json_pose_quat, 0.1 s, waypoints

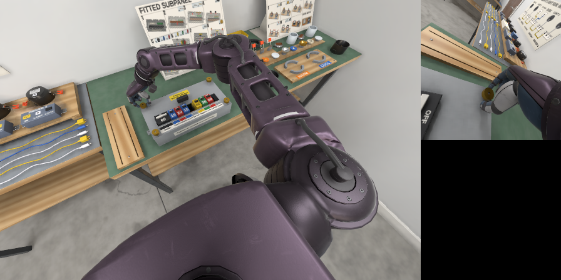R 595 8 928, 0 0 -100, 38 93 0, 19, tips 12 17 104, 13 62 105, 6 36 62, -8 34 55, -18 32 50. Base. Camera 108 -34 1373, 41 -23 -88, -50 -87 0
{"arm": {"position": [0.595, 0.008, 0.928], "rotation": [0.002, -0.192, -0.981, 0.000], "gripper": 0.019, "thumb": [0.012, 0.017, 0.104], "index": [0.013, 0.062, 0.105], "middle": [0.006, 0.036, 0.062], "ring": [-0.008, 0.034, 0.055], "little": [-0.018, 0.032, 0.050]}, "base": [0.000, 0.000, 0.000]}

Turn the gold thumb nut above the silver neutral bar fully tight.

{"arm": {"position": [0.594, 0.008, 0.928], "rotation": [0.003, -0.200, -0.980, 0.001], "gripper": 0.000, "thumb": [0.013, 0.028, 0.104], "index": [0.014, 0.050, 0.105], "middle": [0.006, 0.037, 0.061], "little": [-0.017, 0.032, 0.050]}, "base": [0.000, 0.000, 0.001]}
